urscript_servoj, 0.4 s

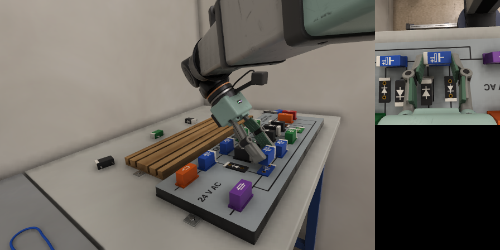R joints 38 79 109 109 -25 -110 140, 425 -414 63, -64 0 -77, 0 100 0, 45. Torso joints 702. Base. Camera 279 -12 256, 63 -72 -30, -77 -63 -9
servoj([0.6710, 1.3803, 0.109, 0.109, -0.4397, -1.9264, 2.4349])
rq_move(136)
set_torso([0.702])
set_base([0.000, 0.000, 0.0000])

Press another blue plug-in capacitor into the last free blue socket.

servoj([0.6650, 1.3700, 0.110, 0.110, -0.4475, -1.9219, 2.4345])
rq_move(176)
